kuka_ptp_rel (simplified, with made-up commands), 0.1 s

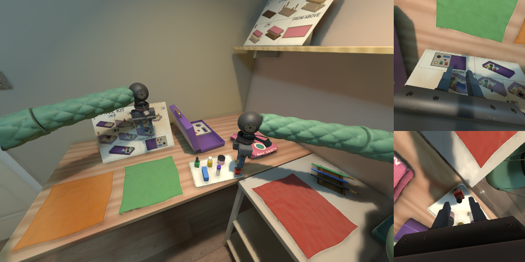R joints 80 66 -80 134 87 -93 -5, 555 -280 87, 0 0 -100, -95 31 0, 43. L joints 90 41 -84 101 90 -96 70, 796 163 151, 0 0 -100, -18 98 0, 32. Torso joints 540. Base. Camera 150 -15 540, 83 -13 -54, -15 -99 0

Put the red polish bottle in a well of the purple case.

R: PTP_REL {A1 -1.02, A2 0.17, A3 -0.42, A4 0.14, A5 -1.64, A6 0.89, A7 -0.52}
